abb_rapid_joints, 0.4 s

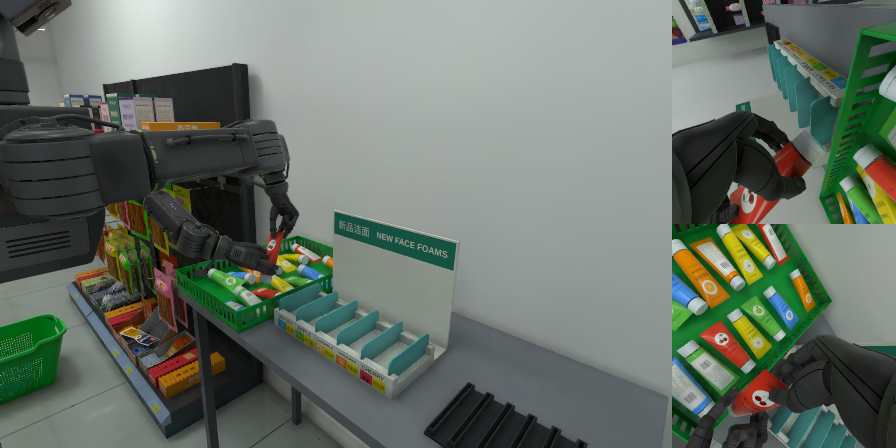R joints 93 -4 -107 53 92 -80 51, 564 43 217, -47 -18 -86, 87 2 -48, 3, tips 13 30 105, 20 46 106, 6 46 105, -8 34 53, -17 33 47. L joints 68 37 -110 112 -21 -45 31, 518 26 142, 86 7 -50, -11 99 -4, 35, tips 13 -15 105, 20 -62 105, 6 -62 105, -8 -35 47, -18 -35 43. Torso joints 827. Base. Camera -7 -740 535, 69 67 -28, 70 -71 1
T_ROB_R: MoveAbsJ [93.0,-4.4,-107.4,52.8,91.5,-79.6,50.9], vmax, fine, tool0;
T_ROB_R: g_MoveTo 3.1;
T_ROB_R: Set_thumb [13.0,30.0,104.6];
T_ROB_R: Set_index [20.0,45.7,105.9];
T_ROB_R: Set_middle [5.6,45.8,105.2];
T_ROB_R: Set_ring [-8.0,33.6,52.5];
T_ROB_R: Set_little [-17.3,32.7,47.4];
T_ROB_L: MoveAbsJ [68.4,36.6,-110.1,112.3,-21.0,-45.5,31.0], vmax, fine, tool0;
T_ROB_L: g_MoveTo 34.7;
T_ROB_L: Set_thumb [13.1,-14.8,104.6];
T_ROB_L: Set_index [20.0,-62.1,105.5];
T_ROB_L: Set_middle [5.7,-62.1,105.2];
T_ROB_L: Set_ring [-8.1,-35.5,46.9];
T_ROB_L: Set_little [-18.5,-34.9,42.5];
Set_torso [827.4];
Set_base [0.0,0.0,0.0];

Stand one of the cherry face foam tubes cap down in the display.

T_ROB_R: g_MoveTo 0.0;
T_ROB_R: Set_thumb [14.7,44.4,99.6];
T_ROB_R: Set_index [18.2,37.7,102.8];
T_ROB_R: Set_middle [4.6,39.1,102.2];
T_ROB_R: Set_ring [-8.0,33.5,49.4];
T_ROB_R: Set_little [-17.3,32.8,44.3];
T_ROB_L: MoveAbsJ [69.5,37.1,-111.3,115.9,-20.4,-48.4,30.6], vmax, fine, tool0;
T_ROB_L: g_MoveTo 41.4;
T_ROB_L: Set_thumb [13.1,-11.6,104.7];
T_ROB_L: Set_index [20.1,-66.5,105.5];
T_ROB_L: Set_middle [5.7,-66.5,105.4];
T_ROB_L: Set_ring [-8.2,-35.6,46.8];
T_ROB_L: Set_little [-18.3,-34.9,42.5];
